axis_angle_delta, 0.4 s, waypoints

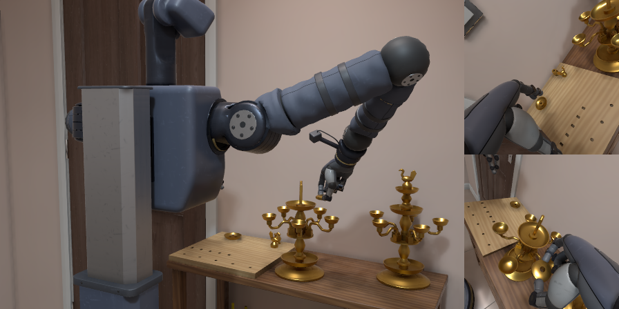R 401 -288 249, -13 21 -97, 88 47 -1, 18, tips 17 23 107, 18 69 108, 6 45 63, -10 43 56, -22 42 51. L 460 119 243, 0 0 -100, -87 50 0, 96, tips 15 11 123, 24 -103 125, 6 -105 125, -10 -41 66, -22 -39 60. Base. Camera -876 -654 529, 89 45 -12, 45 -89 0

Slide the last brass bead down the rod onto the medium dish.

right position: 5.8 6.7 4.8; rotation: -0.07 0.06 -1.00 3.7; gripper: 0.3; thumb: 0.0 0.6 -0.2; index: 0.0 -0.9 -0.4; middle: 0.0 0.0 0.0; ring: 0.0 0.0 0.0; little: 0.0 0.0 0.0
left position: 0.1 0.0 0.0; rotation: 0.19 0.24 -0.95 0.5; thumb: -0.1 0.1 -0.1; index: 0.0 -0.2 0.0; middle: 0.0 0.0 0.0; ring: 0.0 0.0 -0.1; little: 0.0 0.0 0.0
base: 0.0 0.0 0.0
